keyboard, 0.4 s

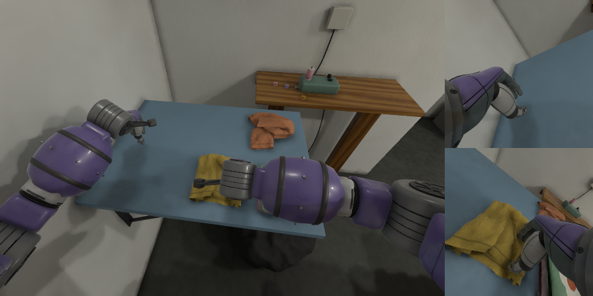R 29 521 318, 0 100 0, 13 0 99, 60, tips 15 9 124, 21 84 126, 4 84 125, -12 84 121. L -271 461 471, -4 99 14, 28 14 -95, 27, tips 15 -26 124, 21 -68 125, 4 -68 125, -13 -68 122. Base. Head 8 48. Camera 544, 0 74 67, 100 0 0

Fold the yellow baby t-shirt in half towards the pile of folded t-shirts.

R> a1 w1 x4 thumb 0 4 0 index 0 -3 0 middle 0 -3 0 ring 0 -4 0 L> d2 z6 thumb 0 6 0 index 0 -5 0 middle 0 -5 0 ring 0 -6 0
